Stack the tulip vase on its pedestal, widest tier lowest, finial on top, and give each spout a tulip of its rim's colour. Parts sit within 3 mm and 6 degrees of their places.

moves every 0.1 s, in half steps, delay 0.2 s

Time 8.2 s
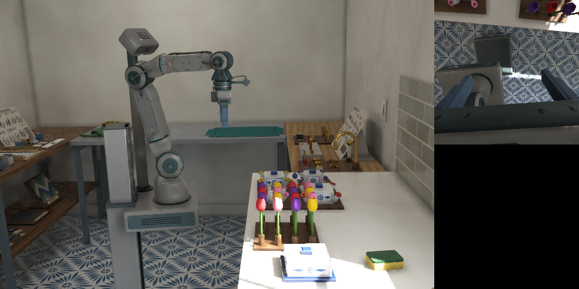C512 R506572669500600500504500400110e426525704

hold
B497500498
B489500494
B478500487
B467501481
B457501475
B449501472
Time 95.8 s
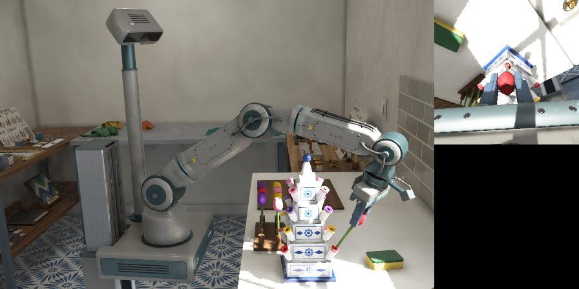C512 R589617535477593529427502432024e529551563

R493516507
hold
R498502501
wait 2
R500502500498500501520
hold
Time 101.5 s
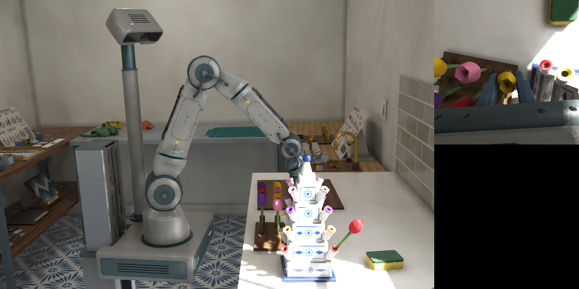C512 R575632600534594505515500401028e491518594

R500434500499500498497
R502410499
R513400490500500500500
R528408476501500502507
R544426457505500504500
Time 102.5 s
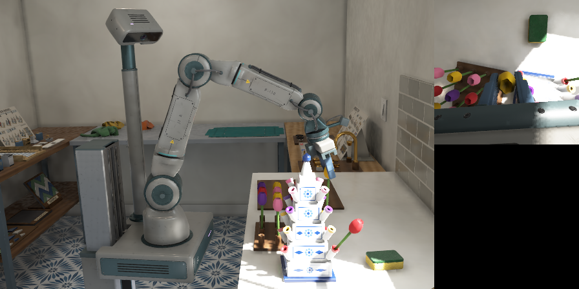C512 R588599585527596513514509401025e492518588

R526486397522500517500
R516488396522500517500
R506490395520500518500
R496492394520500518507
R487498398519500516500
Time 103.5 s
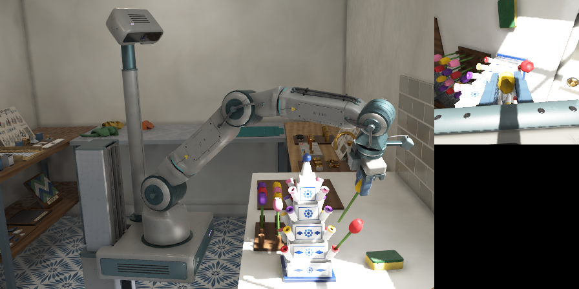C512 R591596535500590544507544410023e518541557

R498502501
R500502500501500502500
R500500500
hold
hold
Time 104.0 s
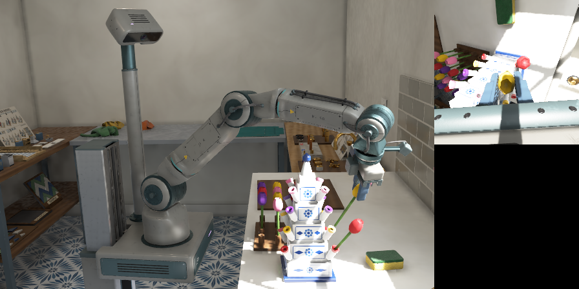C512 R590597535499590544506544411023e518541557

R497508507
R493518511
R488526515
R486530516
R488532515
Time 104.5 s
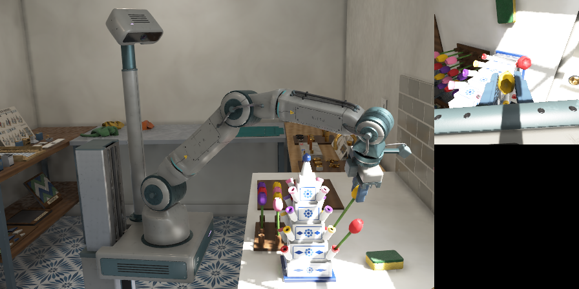C512 R589599536499589545506545411023e517540558

R488530515
R490524511
R493516507
hold
R499502503
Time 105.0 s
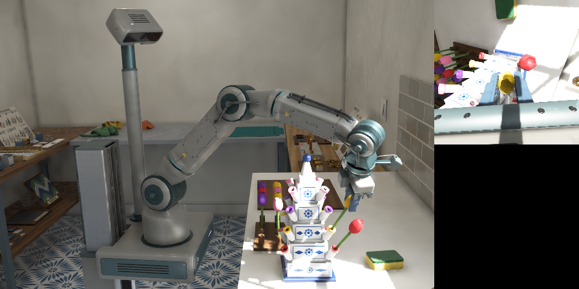C512 R586607540499590545506545411023e514537561

hold
hold
R500498500500500500521
hold
hold
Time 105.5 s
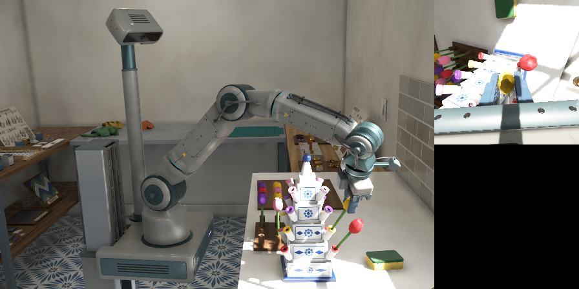C512 R585608540499590545506544411023e514537561

hold
R501498497
R504480491
R507462481
R510456478
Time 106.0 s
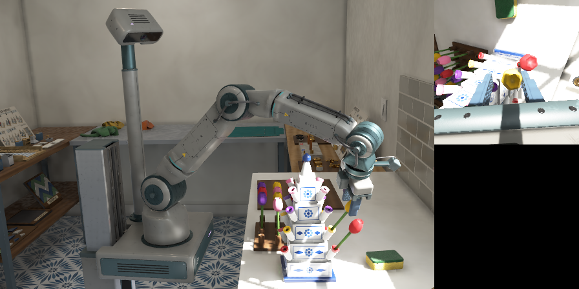C512 R586608540499590545506544411044e514537561

R508458483
R502460508496502498500
R495460538492504495500
R489458570489506493500
R486462588486508492500
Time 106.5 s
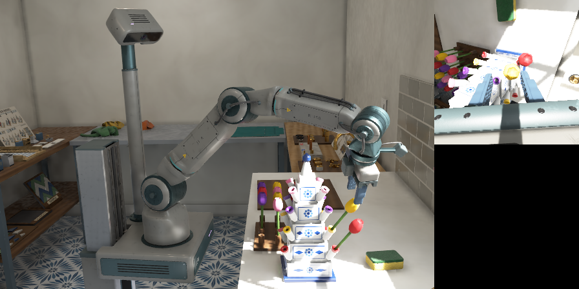C512 R587597537500590544506544410044e514537560

R484470597484508489500
R482478600484510489500
R479486600482510490500
R476494599481510488500
R471502598481510488500
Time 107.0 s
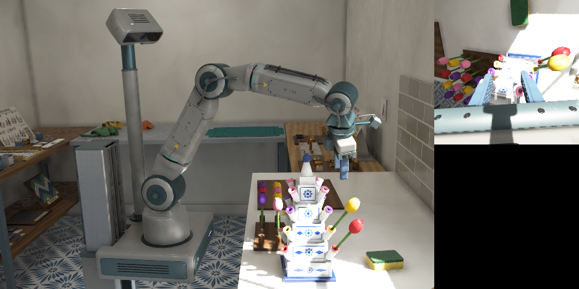C512 R583588563512595529502529404044e494519581

R465510596481510488500
R461524590481510488500
R456538581483510487500
R451552570484508489500
R449564559485508491500
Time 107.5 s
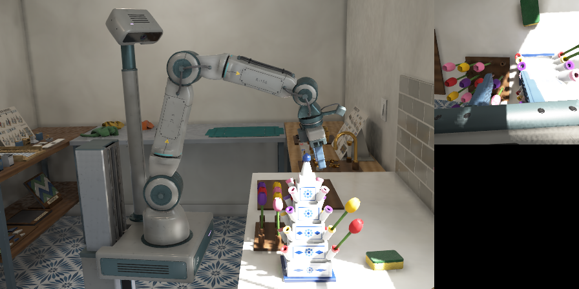C512 R575590586524596512495513401044e477513589

R456578543488508491500
R463584527489506493500
R476572515493504497500
R490554506
R497530499500500500500
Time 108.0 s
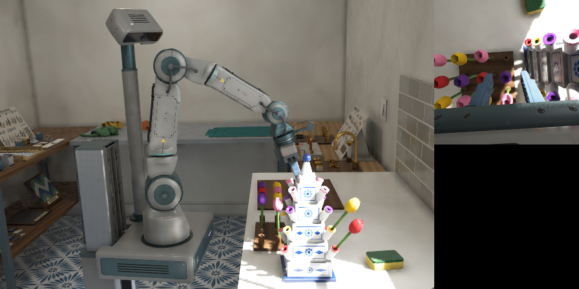C512 R563609600534594497489501401044e467511592

R499510498
hold
hold
R502516503
R503536505
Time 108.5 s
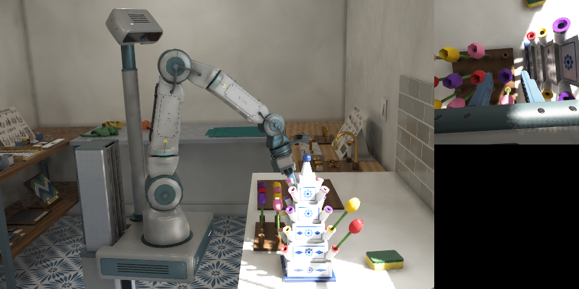C512 R561616601534594496488500401044e470512592

R503556505
R501566502500500500497
R500556500
R500538500500500500497
R500518500
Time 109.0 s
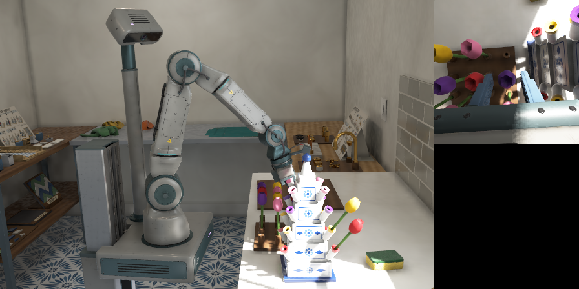C512 R562627602534594496489500401041e478513594

R500506500500500500497
hold
R500498500500500500497
hold
R500498500500500500497
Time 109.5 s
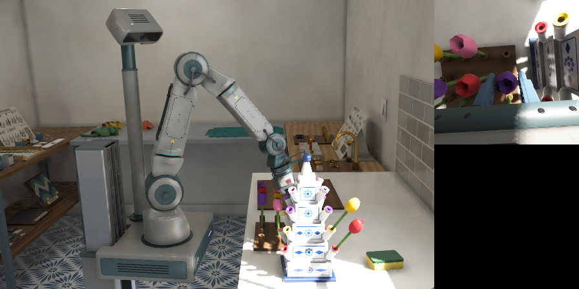C512 R562632602534594496489500401035e482515595

hold
R499500498500500500497
hold
R500496500500500500497
R500476500
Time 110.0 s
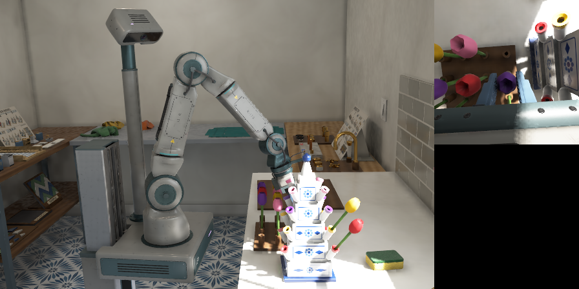C512 R562632602534594496489500401029e482514595

R500452500500500500497
R500426500503500501500
R506412499
R524412490506500506497
R545420482510500508500
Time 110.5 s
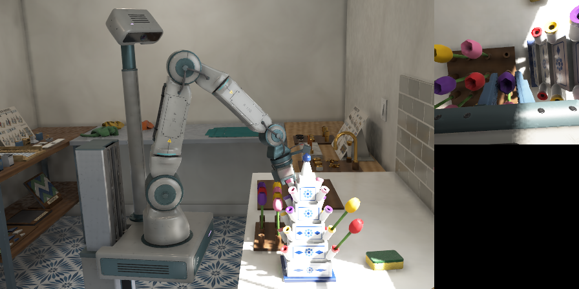C512 R562623602534594496489500401026e475513593

R563432466513500511500
R570440453515500512500
R572450442516500514500
R570458434516500514500
R563462426516500514500
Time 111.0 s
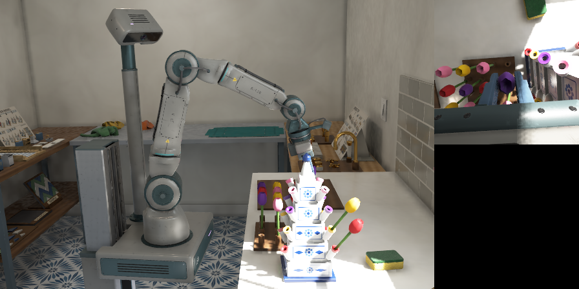C512 R575602595526596505488509401025e478513591

R556464419517500513500
R547468412517500513500e577536465
R537470407516500514500
R525470403515500512500
R514472400515502512500
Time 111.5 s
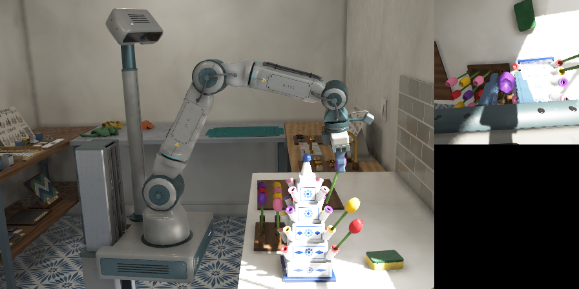C512 R591591574513597520486522403025e499521583

R500472397515502512500
R489476399513500511500
R477480409510500508500
R468488426506500506500
R474498457504500502500
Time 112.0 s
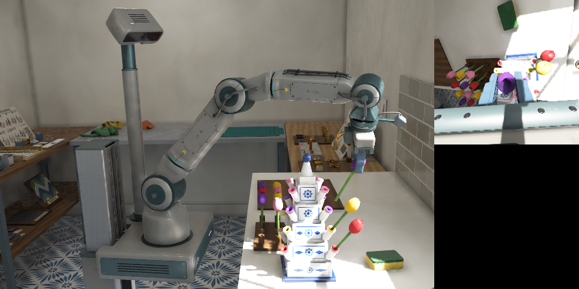C512 R593583548502594533483533407025e514534567

R482508485
hold
hold
R500502500
hold
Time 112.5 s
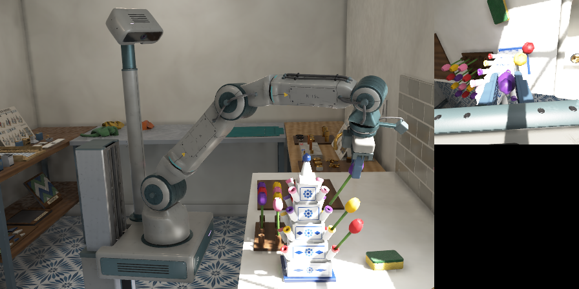C512 R588583537499593537482536408025e513536561

hold
R498508504499502498500
R495518508499502494500
R489526513
R486530516
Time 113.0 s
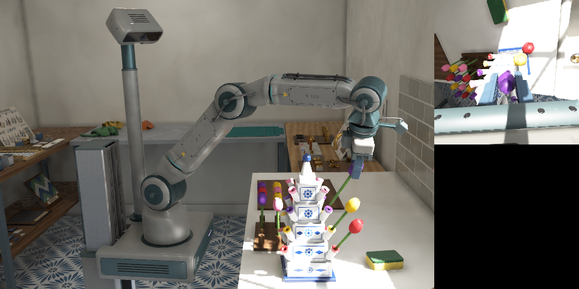C512 R588584537500593536481536408025e513535561

R488532515
R488530515
R489524513
R494516509
R498508504
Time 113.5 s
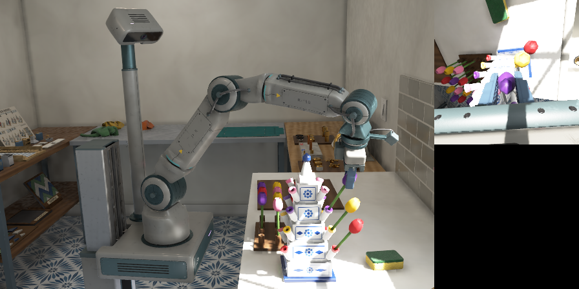C512 R585592541502593536482536408025e508530565

hold
hold
R500500500500500500519
hold
hold
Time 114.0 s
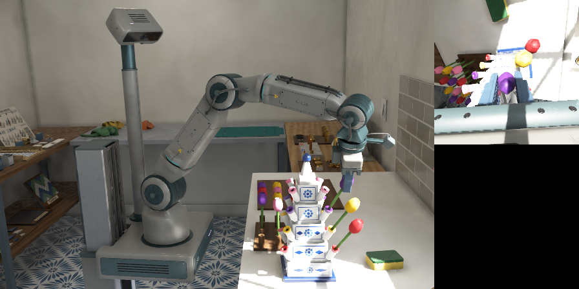C512 R584594542502593536482536408025e507530565

hold
R501490494
R503470486
R505456481
R507454481
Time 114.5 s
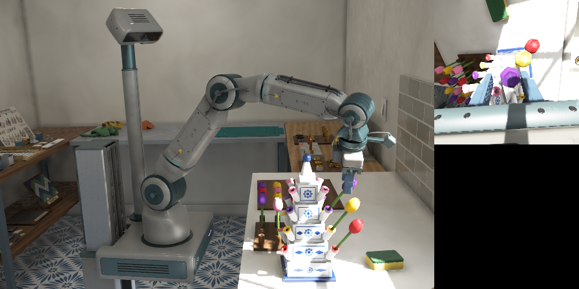C512 R584592542502593536482536408044e508530565

R508458498497502499500
R508462521494508499500
R505468551492512498500
R501476579488516496500
R495490595485520495500
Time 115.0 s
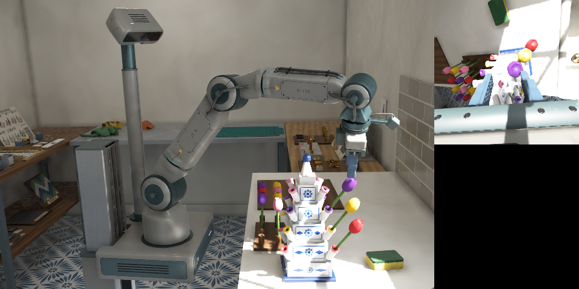C512 R586581542504594533479533408044e508530565

R485502598484522493500
R479514595482524494500
R474524591482526494500
R469532587482526494500
R461538582481526493500
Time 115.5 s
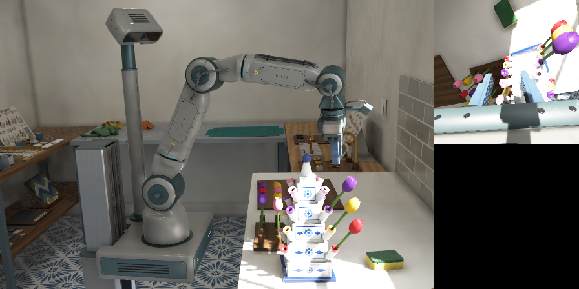C512 R583582567514597517462521410044e493519582

R455542577481526493500
R450546571482526494500
R446550566481526495500
R443552561481526495500
R437554555482524494500
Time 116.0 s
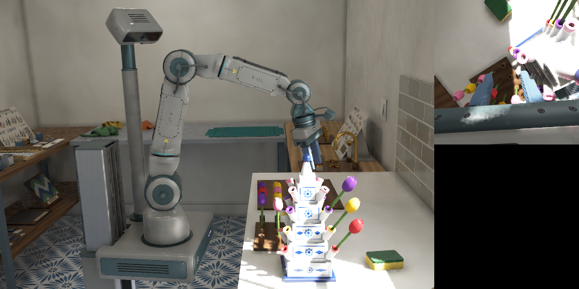C512 R571593588522597496442510419044e475513591

R432556549484524493500
R431556540485522495500
R432556530488520496500
R444554520491516496500
R466544509493512497500
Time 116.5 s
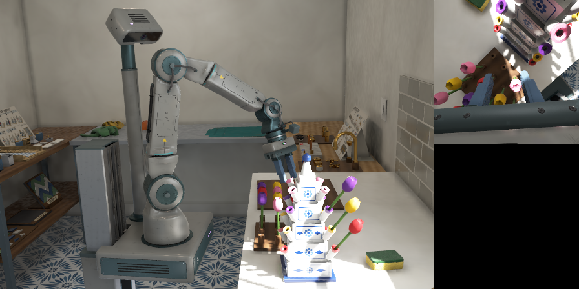C512 R552610602525593474425501434044e465511593

R483528503
hold
R499502498
hold
hold
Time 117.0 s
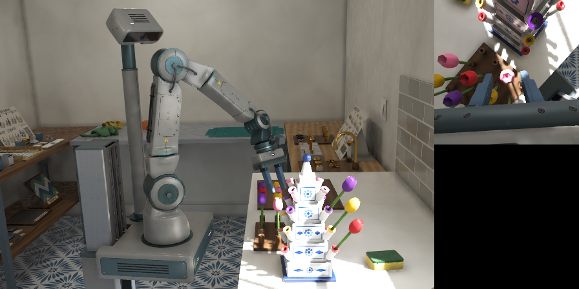C512 R547616603525592470422500438044e466511594

hold
R502516499
R503536498
R503556498498500501500
R502564499498500501497
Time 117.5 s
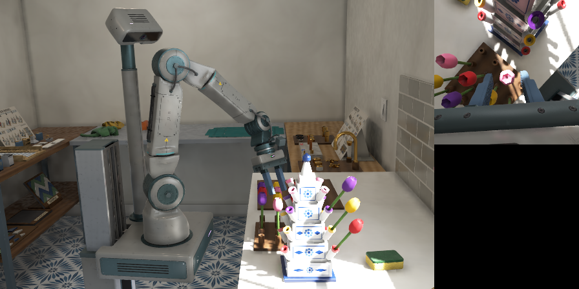C512 R547619603524592470422500438044e467511595

R500554500
R498538501
R498520501
hold
R500500500502500499497
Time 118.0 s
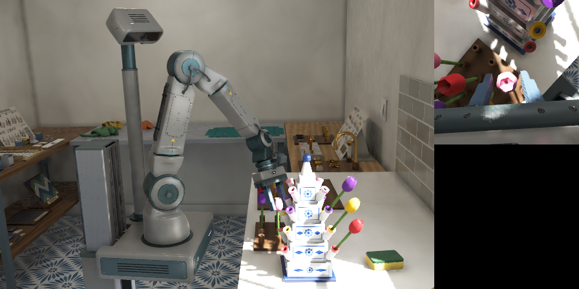C512 R547632603524592469422499438041e478513598

hold
R500498500500500500497
hold
R500500500500500500497
hold
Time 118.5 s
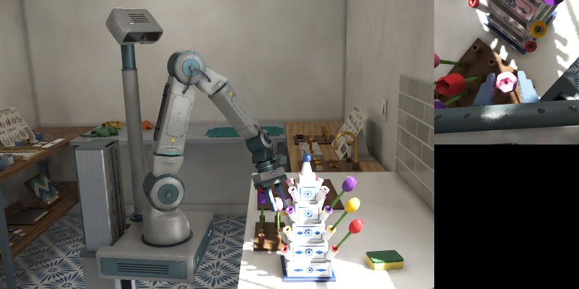C512 R547632603524592469422500438035e478514599

R500500500500500500497
hold
R500500500500500500497
hold
R500500500500500500497
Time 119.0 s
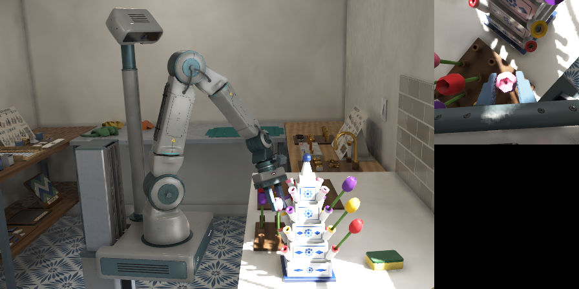C512 R547632603524592469422500438028e478514599

hold
R500500500500500500497
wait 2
R500496500500500500497
R500476500
R502450499
R501434497
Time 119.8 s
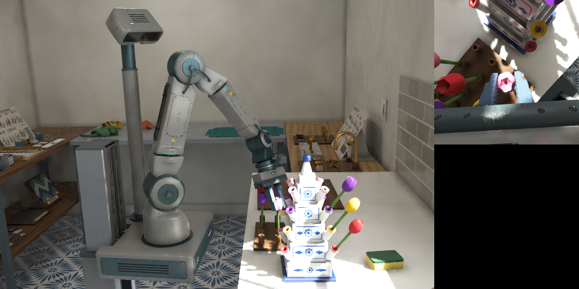C512 R547631603524592469422500438025e478514599

R505428497
R524424493504498502497
R544422484507496503500
R561424474509494506500
R571428466511492507500
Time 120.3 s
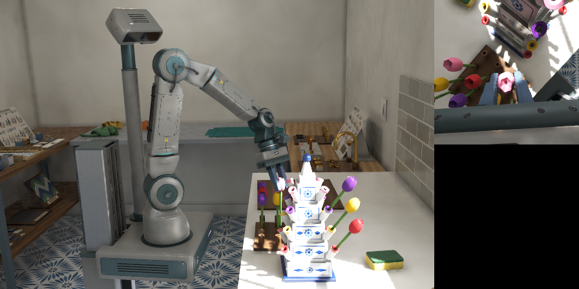C512 R551613602524593471422500437024e467511594

R575432461514490508500
R576436456515488509500
R575442450515488509500
R573446443515488509500
R569448437517488508500
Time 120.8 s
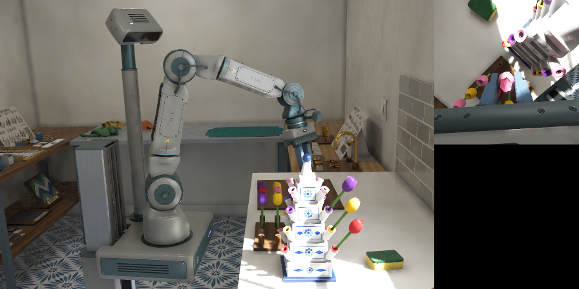C512 R570594592518597485428503431024e474512593

R565450430517488508500
R559452424517488508500
R550454418515488509500
R537458411515488509500
R526460404515488509500
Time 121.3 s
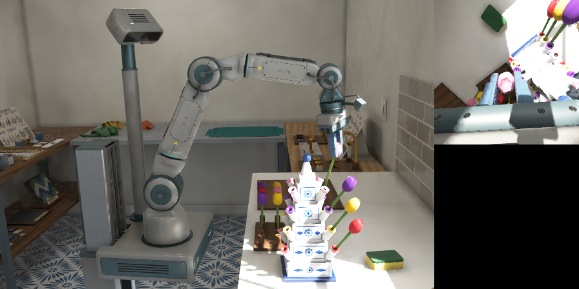C512 R587580573510600502436508424024e493518588

R511462399514490508500
R497468399514490508500
R480474407513492506500
R471484422510494505500
R472496454505496504500
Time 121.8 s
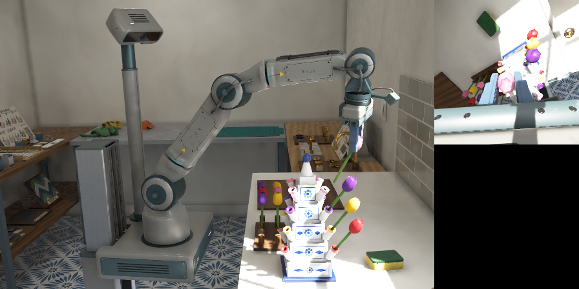C512 R590569545500598518443514419024e512532569

R481506484501498502500
R491508501
hold
hold
hold
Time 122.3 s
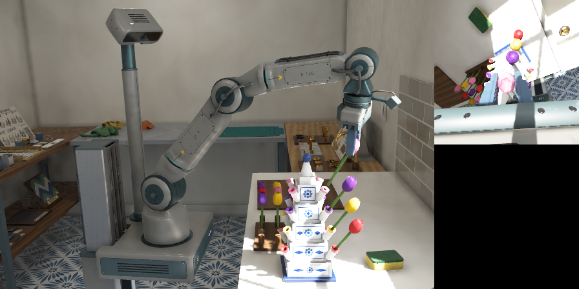C512 R586569539498598520445516418024e511532565

R498510504
R493520507501500502500
R487526513
R486530516
R486530516
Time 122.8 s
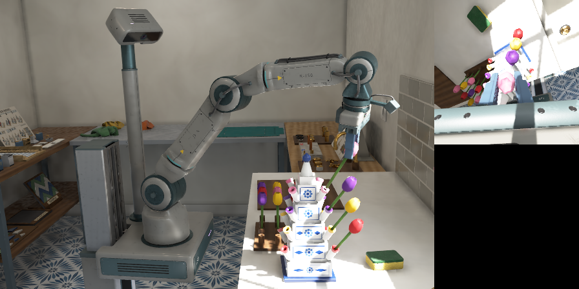C512 R585572540497598520444515418024e510531566

R488530515
R492524510
R494514509
R496506505
hold
